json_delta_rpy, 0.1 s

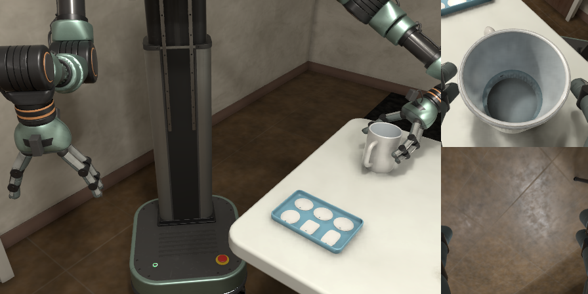R 545 -236 157, 0 0 -100, 0 100 0, 126, tips 0 -75 146, 12 74 147, -12 74 147. L 318 510 73, 14 -78 -61, -98 -17 0, 116, tips 0 67 146, 12 -66 147, -12 -66 147. Camera 1181 -3 632, -84 9 -53, 11 99 0

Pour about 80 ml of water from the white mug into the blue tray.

{}
